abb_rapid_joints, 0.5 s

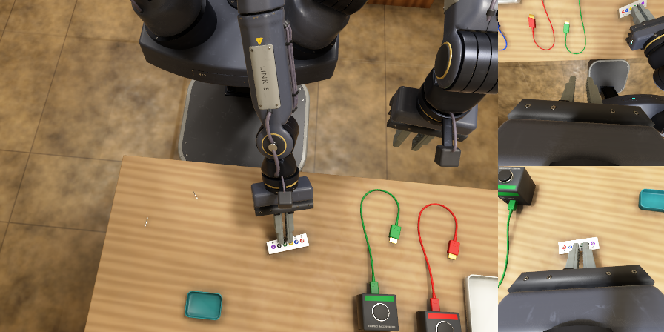R joints -65 71 -37 91 -35 4 70, 538 141 831, 64 16 -75, 24 -97 0, 7. L joints -5 7 -11 99 -20 73 -8, 400 320 1033, 0 0 -100, -12 -99 0, 20. Torso joints 479. Camera 709 87 1672, -35 -4 -94, -10 99 0
T_ROB_R: MoveAbsJ [-64.9,71.5,-36.5,91.4,-34.8,3.7,70.4], vmax, fine, tool0;
T_ROB_R: g_MoveTo 7.0;
T_ROB_L: MoveAbsJ [-4.5,6.8,-11.0,98.7,-19.6,73.3,-7.8], vmax, fine, tool0;
T_ROB_L: g_MoveTo 20.4;
Set_torso [479.0];

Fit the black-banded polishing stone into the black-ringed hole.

T_ROB_R: MoveAbsJ [-64.2,68.7,-35.1,91.7,-35.4,6.0,69.0], vmax, fine, tool0;
T_ROB_R: g_MoveTo 8.7;
T_ROB_L: MoveAbsJ [-5.7,7.8,-10.3,99.3,-19.6,72.7,-4.5], vmax, fine, tool0;
